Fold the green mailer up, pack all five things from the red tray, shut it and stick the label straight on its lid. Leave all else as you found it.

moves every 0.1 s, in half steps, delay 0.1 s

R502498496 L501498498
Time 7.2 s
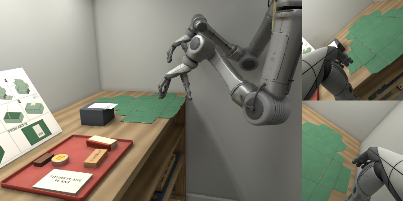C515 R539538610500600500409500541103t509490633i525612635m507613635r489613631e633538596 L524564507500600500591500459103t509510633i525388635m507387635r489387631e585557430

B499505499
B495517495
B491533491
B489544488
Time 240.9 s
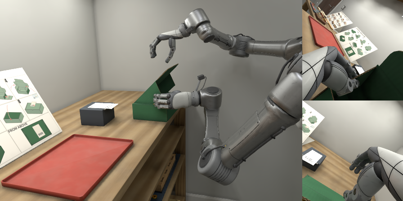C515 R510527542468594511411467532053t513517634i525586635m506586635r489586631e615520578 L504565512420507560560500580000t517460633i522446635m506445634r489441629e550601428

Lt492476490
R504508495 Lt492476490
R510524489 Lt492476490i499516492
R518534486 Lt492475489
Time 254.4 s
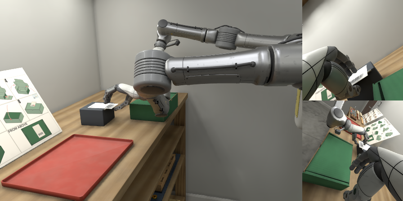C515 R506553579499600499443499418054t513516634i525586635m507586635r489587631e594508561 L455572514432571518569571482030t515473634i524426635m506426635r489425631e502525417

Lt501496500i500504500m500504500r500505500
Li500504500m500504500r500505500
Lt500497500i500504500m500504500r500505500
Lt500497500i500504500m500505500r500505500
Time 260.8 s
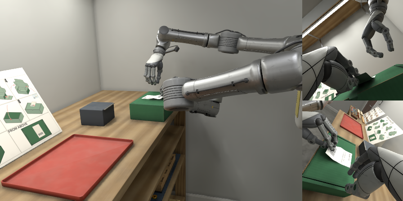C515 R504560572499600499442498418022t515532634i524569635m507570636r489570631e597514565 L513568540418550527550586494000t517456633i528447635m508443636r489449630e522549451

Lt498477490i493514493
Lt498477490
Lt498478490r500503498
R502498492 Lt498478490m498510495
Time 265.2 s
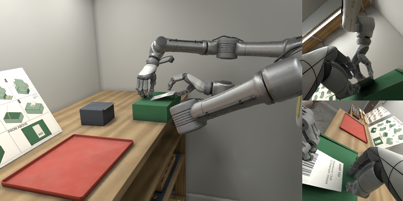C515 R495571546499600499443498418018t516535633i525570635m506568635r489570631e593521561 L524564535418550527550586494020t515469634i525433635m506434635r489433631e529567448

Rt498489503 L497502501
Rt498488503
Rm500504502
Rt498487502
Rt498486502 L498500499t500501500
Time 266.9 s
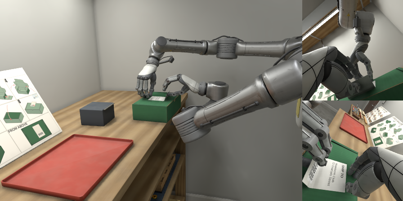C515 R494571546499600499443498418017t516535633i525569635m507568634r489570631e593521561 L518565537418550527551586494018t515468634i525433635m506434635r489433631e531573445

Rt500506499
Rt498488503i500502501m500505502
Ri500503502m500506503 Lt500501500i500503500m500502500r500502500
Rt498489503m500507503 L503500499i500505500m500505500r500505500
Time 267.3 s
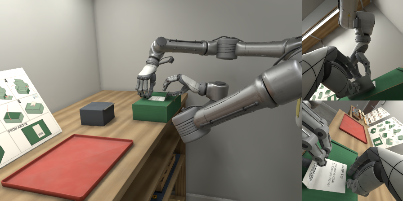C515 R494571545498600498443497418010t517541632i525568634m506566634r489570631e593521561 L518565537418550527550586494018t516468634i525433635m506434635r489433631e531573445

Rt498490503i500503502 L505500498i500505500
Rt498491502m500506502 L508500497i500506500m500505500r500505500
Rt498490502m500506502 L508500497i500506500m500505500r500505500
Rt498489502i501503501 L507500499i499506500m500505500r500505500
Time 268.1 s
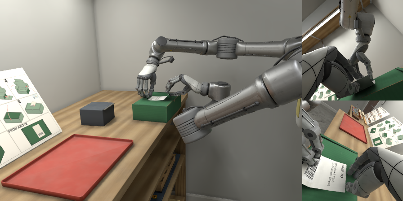C515 R494571546498600498442498418018t516535634i525569636m506570635r489570631e593521562 L520565536418550527550586494006t516466634i524445634m506442635r489445631e532574446

Rt498487502 Lt501487496
Ri501504500 Lt500491497i499507498m500503499r500502500
Rm501504502 Lt500491497i498508497m500504499
Rt498486503i500502501 L497498501t500490497i498508497r500502500
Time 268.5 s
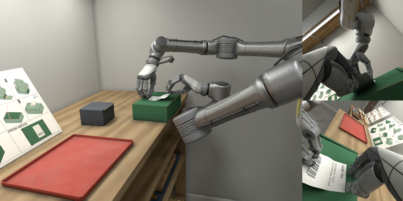C515 R494571545499600499443498418020t516534633i526571635m506570635r489570631e593521561 L520565536418550527550586494000t517459632i524447634m507444634r489447631e532574446

L497492501t500489497i498508497
Rt497485502i499500500 L497486501t500489497m499503499
L495480502t500489497i499509497m499504499
L492474503t500488496
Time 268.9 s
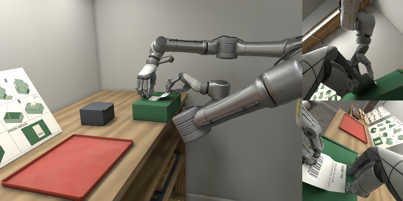C515 R494571545499600499443498418020t516534634i525571636m507570635r489570631e593521561 L519563536418550527551586494000t517459633i524448634m506445634r489449631e532573446

Rt497485502i500499500m500504502 L489468504t501487496i498509497m500505499
Rt497485502 L487468505t501487496m500505498e488478505
L487466505t501486495i497509496m500506497e488476507
Rt497484503i500499500 L487466505t501485495e488478505
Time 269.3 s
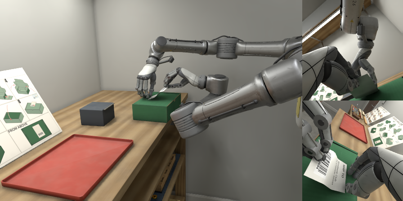C515 R494571545499600499443498418021t516533634i525570636m507569635r489570631e593521561 L517556537418550527550586494000t517460633i524449635m507446635r489449631e530570447

L487470505t501485495i498509496m499505498
Ri500499500 L489474504t501485495m499505498
Rt497483502 L495482502t501485495
R505520504 L499488502t501485495
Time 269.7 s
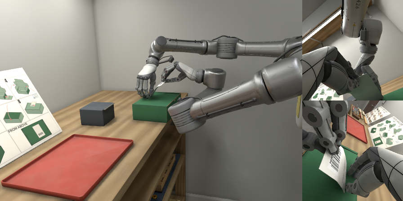C515 R494571545499600499443498418020t516533635i525569636m507570636r489570631e593521561 L515550538418550527551586494000t517460634i524448635m506446635r489449631e528565448

Rm500503501 Lt501485495
Rt497483501 L500498500t501485495i498510496
Lt501485495
Rt497482501 Lt501486495
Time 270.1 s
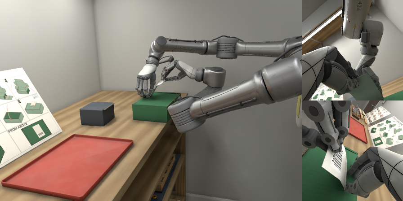C515 R494571545499600499443498418021t516533634i525569636m507570636r489570631e593521561 L514549538418550527550586494000t517459634i523448635m506446635r489449631e528565448

R503512508 Lt501485495
R499492515 L498498499499504497500t501485495
R500472527 L497496496498510495500t501485495
R519458547t501504500m499499500 L496494494498512495500t501485494
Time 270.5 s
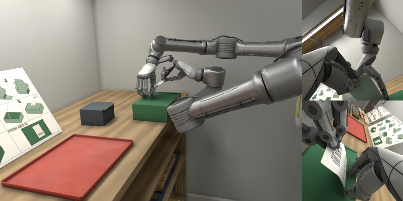C515 R494570548499600499443498418037t513517635i525569636m507573637r489570631e593520561 L514549539419551529552585492000t517460634i523449635m506447635r489449631e527565448

R542456569500502500500t502513499m500497499e521478521 L494492490498512495500t500485494
R552464579t502514499e528480525 L485494499t500485494
R549474573t502509499e524486519 L474500507501502498500t500485494i499509496
R537484556 L465506512t500485495
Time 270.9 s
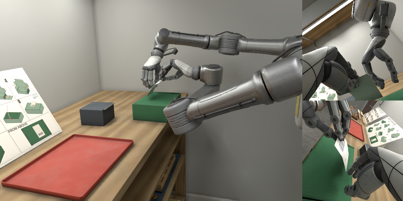C515 R503562565499600498442498419023t515530635i525569636m507570636r489570631e600515567 L511549539423554533554583488000t517460634i523449634m506447635r489449631e524565444

R526488537 L467510508t500484495
L484520501t500484494i499506497e497502492
R506496501 L503528495t501483494
R503498495 L515528492t501483494
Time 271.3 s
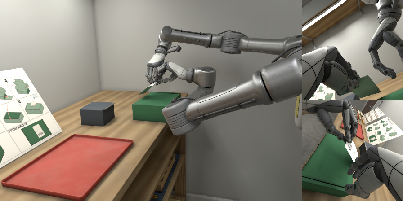C515 R506560570499600498442498419022t515531634i525569636m507570636r489570631e602514569 L507553540423554533554583488000t517461634i525451634m506447635r489449631e524565442

R502498496500502500500 L520526492t500483494i498505498m500505497
L522526491t500484494
L523526489t501484494
L523524489t501484494i498506497
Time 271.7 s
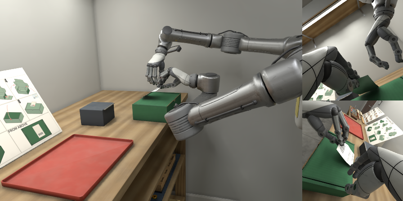C515 R506560570499600498441498419022t515531634i525569636m507570636r489570631e602515569 L510558539423554534554584488000t517461634i524450634m507447635r489449631e525569441

L521524488t501484494
L520526490t501484494e506512496
L518528491t501483494
L515528492t501483495
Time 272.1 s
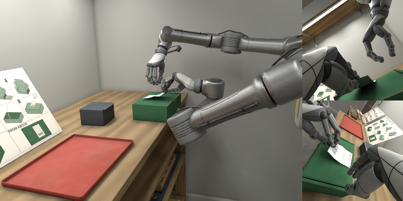C515 R506560570499600498441498419022t515531634i525569636m507570636r489570631e602515569 L515564537423554534554584488000t517461634i524451634m507447635r489449631e527572441

L512524495t501483495
L506512496t501483494
L502502496t501483494
Lt501483494r500503499
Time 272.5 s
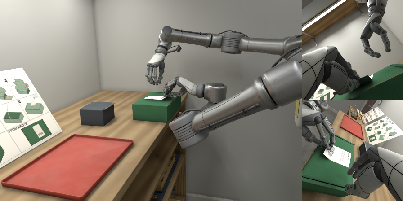C515 R506560570499600498441498419022t515531634i525569636m507570636r489570631e602515569 L517568537423554534554584488000t517461634i524451634m507447635r489448632e529575440

Lt501484494
Lt501483494
Lt501483494r500501499
L500496496t501483494
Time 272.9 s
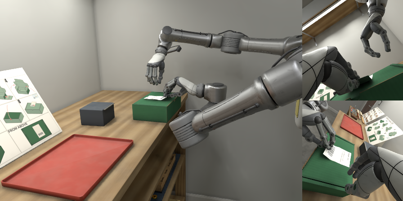C515 R506560570499600498441498419022t515531634i525569636m507570636r489570631e602515569 L517568537423554533554583488000t517461634i524451634m507447635r489449631e529575440

L501496494t501483494
Lt501483494
Lt501483494
Lt501483494m499506497
R503498495 Lt501483494r500500501
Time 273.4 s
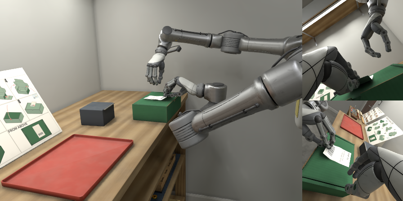C515 R506560570499600498441498419022t515531634i525569636m507570636r489570631e602515569 L517568536423554534554583488000t517461634i524451634m507447635r489449631e529575440

R497502479 L501498498t501483494
R490506457 L502498501500498500500t501483494
R485508439 L502498501500496500500t501483494r500501499
R484508432 L502498501500494500500t501483494
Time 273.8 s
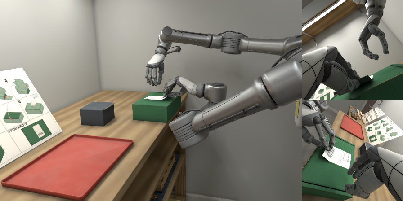C515 R505561566499600498441498419022t515531634i525569636m507570636r489570631e602515569 L517568537423554533554583488000t517461634i524451634m506447635r489449632e529575440

R483508429500498500500e485504486 Lt501483494r500502499
R483508429 Lt501483494r500502499
R483512434 Lt501483494
R486518442 Lt501483494r500501499
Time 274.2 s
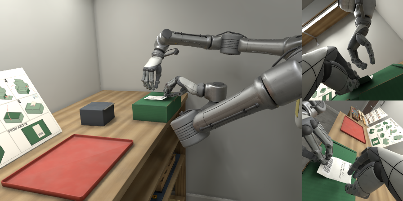C515 R501563552500600498442498418022t515531634i525569636m507570636r489570631e600516567 L517568537422554531554583490000t517461634i524451634m506447635r489450631e530575442

R491526460 Lt501483494
R497532479 L498498499t501483494
R502532492 Lt501483494
R502530496 Lt501483494
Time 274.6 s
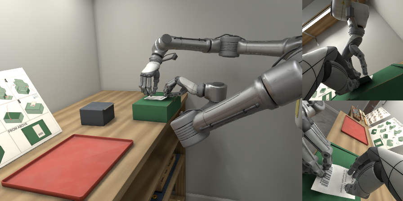C515 R499569543500600498442498419022t515531634i525569636m507570636r489570631e598519566 L517568537422554531554583490000t517461634i524451634m506447635r489450631e530575442

R503520499 Lt501483494r500500501
Lt501483494r500501500
Lt501483494
R501518498500500500500 Lt501483494
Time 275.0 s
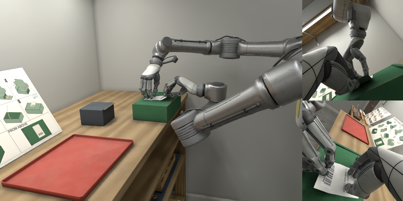C515 R499571543499600499442498419021t516532634i525569636m507570635r489570631e598521566 L517568537422554531554584490000t517461634i524451634m506448635r489450631e530575442

Lt501483494
Lt501484494i499505498m500504498
Rt500500501 Lt500493498i499502499m500502499
Rm499500500 Lt500501500i500499500m500499500r500499500
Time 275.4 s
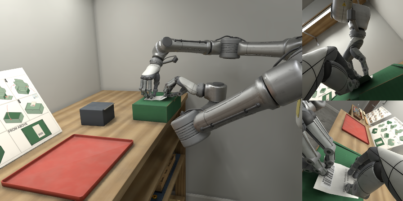C515 R499571543499600499442499419021t515532634i525569636m507569635r489570631e598521566 L517568537422554531554584490000t517461634i524450634m506448635r489450631e530575442

hold
Li500498501
Lt500500499m500498500r500498500
Lt500500499i500496501m500497500r500497500
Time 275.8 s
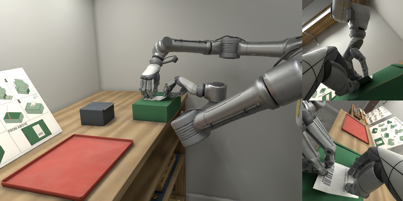C515 R499571543499600499442499419020t516533634i525569636m506569635r489570631e598521566 L517568537422554531554584490000t516464635i524451634m506447635r489449631e530575442

Lt499505499i501490502m500493500r500493500
Lt499509500i501487501m500488501r500486501
Rt500498501m501500501 Lt498510500i501483501m500488501r500489500
Li501487500r500490500
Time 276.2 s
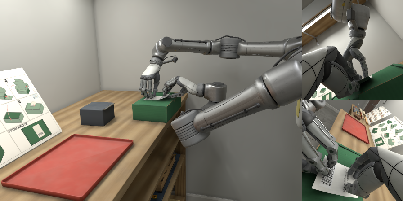C515 R499571543499600499442499419020t516533634i525569636m506569635r489570631e598521566 L516568537422554531554584490011t515469634i524443636m506440635r489441631e530575442

Lt499505500i500493500m501497500
Rm501501500 Li500498500
hold
L501498498
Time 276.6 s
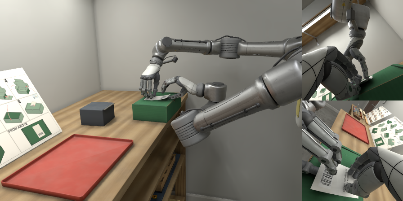C515 R499571543499600499442499419020t516532634i525569636m507569635r489570631e598521566 L516568537422554531554584490024t515472634i525432636m507432635r489432631e530575442

Rm500501500 L501496498
Rt500497500m499501500 L501496498
L501496498
Lt500501501
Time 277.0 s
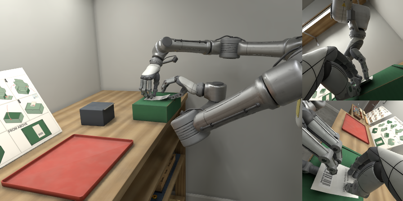C515 R499571543499600499442499419020t516532634i525569636m507569635r489570631e598521566 L516567537422554531554584490026t515474634i525432636m507432635r489432631e530575442

hold
R503518499i500501500 Lt500499500
hold
Rm500501501 Lt500498500
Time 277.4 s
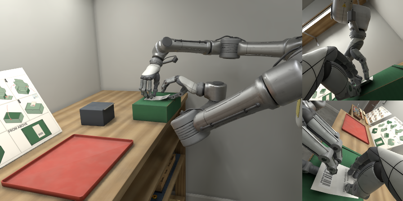C515 R499571543499600499442499419021t516532634i525569635m506569635r489570631e598521566 L516567537422554531554584490027t514475635i525432636m507432635r489432631e530575442

Rt500499501i500499500 Lt500498500
Rt500504499i500497499m500499500
Rt500507499i500496499m500498500 Lt500498500
Rt500506499 L498500499
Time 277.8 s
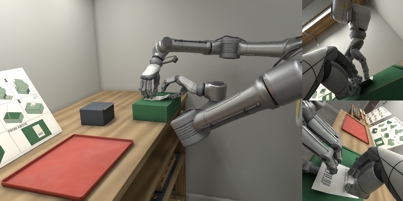C515 R499571543499600499442499419020t516532634i525568635m506569635r489570631e598521566 L517567537422554531554583490025t515473634i525432636m507432635r489432631e530575442

Rt500505499i500499500
Rt500504499i500501500
Rt500502500
Rt500501500i500502500m500501500
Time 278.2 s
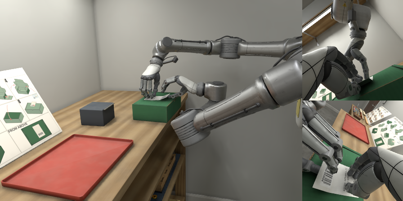C515 R499571543499600499442499419017t516533633i525566634m506568635r489570631e598521566 L517567537422554531554583490023t515472634i525432636m507432635r489432631e530575442

L500500500t500501500
L504500497
Rt500503500i500499500 L509500495
Rt500505499i500498500m500499500 L512498493
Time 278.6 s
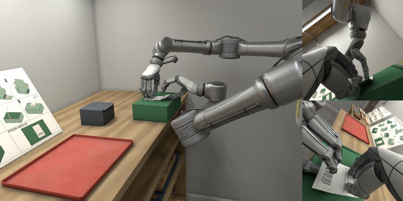C515 R499571543499600499442499419018t516533633i525567634m506568634r489570631e598521566 L517567537422554531554583490024t515472635i525432636m507432635r489432631e530575442

Rt500506499 L518494491
Rt500504500 L522494491
Rt500503500 L520498492t500499500e502500505
Rt500502500i500501500m500501500e495504496 L517498493t500498500e498496504
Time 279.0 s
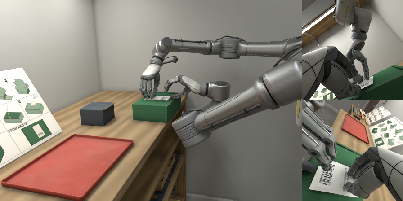C515 R499571544499600499442499419015t516535633i525566634m506567634r489570631e598521566 L520567536422554531554583490024t515472634i525432636m507432635r489432631e531576442

Rt499500500 L513496491t501497500e503500504
Rt499499501i500502501m500501501 L507498495t501497500
Lt501497500
hold
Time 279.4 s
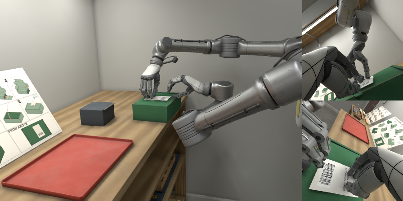C515 R499571544499600499442499419015t516535633i524566635m506567634r489570631e598520566 L523566535422554531554583490020t515469634i525432636m507432635r489431631e531576443

hold
R503500495 L520500490t500502500i500498500m500497500r500497500
R507486495i500502500m500502500 L542500483499500497500t499505500i500494500m500494500r500494500e523524503
R520480490t500498500i500502500 L553504475493502488500t499508500i500491500m500491500r500491500e541546498
R537482485499502502500t500497500i500502500m500501500 L552508472485504477500t498510500i500489500m500489500r500490500e554558495
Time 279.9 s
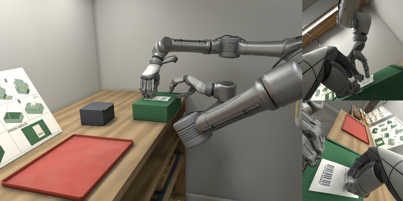C515 R499571543500600499442499418017t516534634i525568635m506568635r489570631e599519566 L527567533423555531555583489024t515470634i525429636m507429635r489429631e534578443

R542496483 L536514477480506468500t498511500i500489500m500489500r500489500e544544497
R534510485 L514518485477506464500t498511500i500489500m500489500r500489500
R517524493 L503516490481504471500t498510499i500490499m500490500r500490500
R504528497 L500512491486502478500
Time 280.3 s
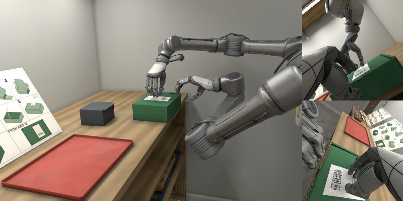C515 R506569540498600499441498419021t515532634i525569635m506569635r489570631e606519572 L535570529438574525571567476051t513483634i525415636m507415635r489415631e542587443

R502516496 L501504494493502488500i500497500
R502512496 L502500496t500501500
R504498495
R511482492
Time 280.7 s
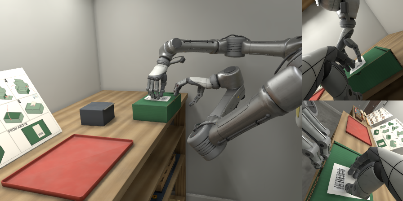C515 R507571540499600499441498419021t516532634i525569635m506569635r489570631e606520572 L536572528447582521577557471064t512489634i525409635m507409635r489409631e544588443

R529482487t500499501
R543494481
R533514487e518506513
R512526495t500501500e501512503
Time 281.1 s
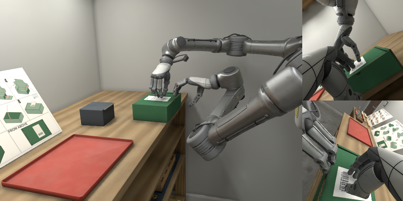C515 R512570538499600499441498419022t515531634i525569635m506569635r489570631e611519575 L535572528447582521577557471064t512489634i525409636m507409635r489409631e544588444

R499522497e492514498
R497512496e490508497
R500498496
R504484495
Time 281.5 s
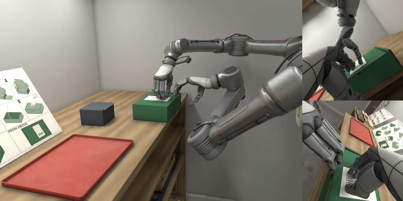C515 R514571538499600499441499419022t515531634i525569635m506569635r489570631e612519576 L536572528446582521577557471064t512489634i525409636m507409635r489409631e544587443

R512484493
R521496488
R518514491
R506524496
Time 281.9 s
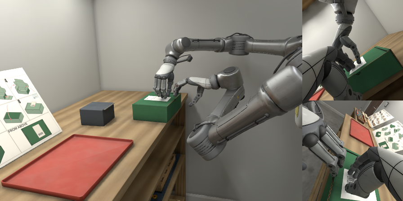C515 R517570537499600499441498419021t515532634i525569635m506569635r489570631e615518577 L536572528447582521577557471064t512489634i525409636m507409635r489409631e544587443

R501518498
hold
Rt500499500
hold
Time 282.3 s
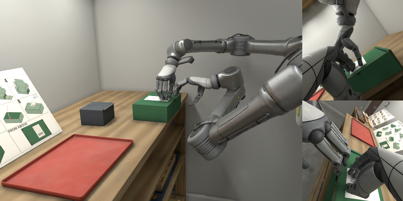C515 R517572537499600499441498419020t516532634i525569635m506569635r489570631e615519577 L536572528446582521577557471064t512489634i525409636m507409635r489409631e544587443

R499508497t499497500i500502500m500502500r500502500
R499478497t499493500i500506500m500507500r500505500
R503446504t498488500i500511500m500512500r500508500 L497498501
R512426535499506502500t498488500i500511500m500511500r500510500e521462508 L486498511
R526430570497512501500t498490500i500510500m500510500r500511500e537466516 L473500523
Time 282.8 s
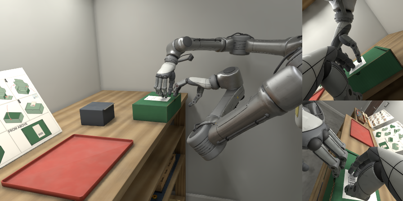C515 R517567537499600499441498419034t514526634i525575635m506576635r489575631e615517578 L535573528447582521577557471064t512489634i525409636m507409635r489409631e544587443

R531444600496514503500t499491500i500509500m500509500r500511500e546482520 L463502535
R536462613496516503500t498491500i500510500m500510500r500511500e552490521 L456504541
R536472618496518503500t498490500i500511500m500510500r500510500e547494518 L456504536
R535470615496518503500t498489500i500511500m500511500r500510500e542496514 L460502527
